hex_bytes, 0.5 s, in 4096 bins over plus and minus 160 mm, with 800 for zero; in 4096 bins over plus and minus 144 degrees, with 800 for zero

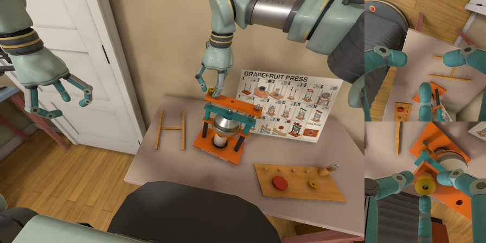R 107 300 434, 0 100 0, 94 0 -34, 36, tips 0 -26 146, 23 13 146, -23 13 146. L -301 260 295, 0 100 1, -63 0 78, 50, tips 0 33 133, 28 -16 134, -28 -16 134. Base. Camera 599, 0 73 68, 100 0 0

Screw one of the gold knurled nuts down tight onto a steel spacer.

7FF7FD7FE801801485BE6800800800800800800800800800800800800800800800A68800800800800800800800800800800800800
